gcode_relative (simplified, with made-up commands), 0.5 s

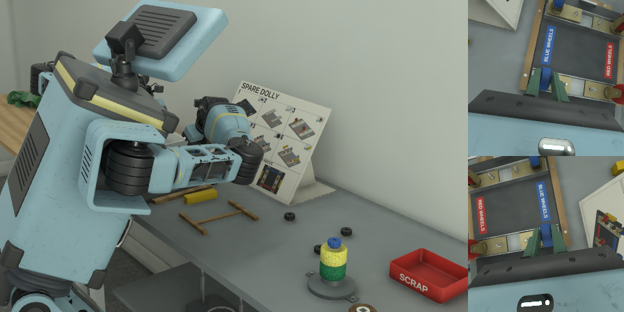R 383 289 92, -14 58 -80, 96 27 3, 22. L 330 491 85, 16 -60 -78, -97 -26 0, 22. Base. Camera -228 -1584 809, 35 87 -35, 93 -37 0

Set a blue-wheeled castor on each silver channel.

T1 G91 G1 X-1.9 Y1.3 Z-7.2 A0.2 B-0.3 C-0.1 S37.5
T2 G91 G1 X-1.5 Y-0.2 Z0.4 A0.0 B-0.2 C0.5 S37.5
